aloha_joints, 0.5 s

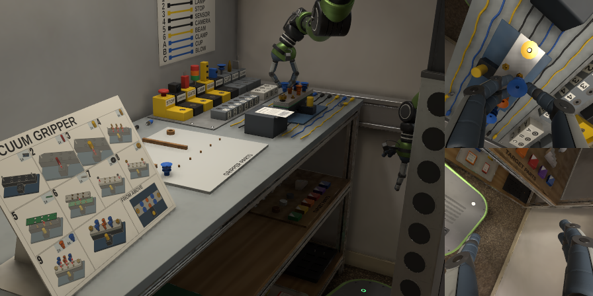R joints 14 -34 74 14 -48 16, 147 -237 720, 44 -24 -87, 64 -60 49, 126, tips 0 -75 146, 12 74 147, -12 74 147. L joints -41 31 58 -36 -86 -93, 550 -108 986, -4 -5 -100, 71 71 -6, 16, tips 0 17 146, 12 -17 147, -12 -16 146. Torso joints 823. Base. Camera -614 1408 1440, 65 -67 -35, -71 -70 1
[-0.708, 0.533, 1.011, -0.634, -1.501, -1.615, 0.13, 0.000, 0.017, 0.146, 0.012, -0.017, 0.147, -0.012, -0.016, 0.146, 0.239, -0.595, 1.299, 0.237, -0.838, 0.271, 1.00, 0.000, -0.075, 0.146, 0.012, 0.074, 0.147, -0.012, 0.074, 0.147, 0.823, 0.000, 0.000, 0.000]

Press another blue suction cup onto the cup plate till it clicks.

[-0.707, 0.530, 1.011, -0.632, -1.493, -1.610, 0.01, 0.000, 0.007, 0.143, 0.012, -0.008, 0.144, -0.012, -0.010, 0.144, 0.239, -0.595, 1.299, 0.237, -0.839, 0.270, 1.00, 0.000, -0.075, 0.146, 0.012, 0.074, 0.147, -0.012, 0.074, 0.147, 0.823, 0.000, 0.000, 0.000]
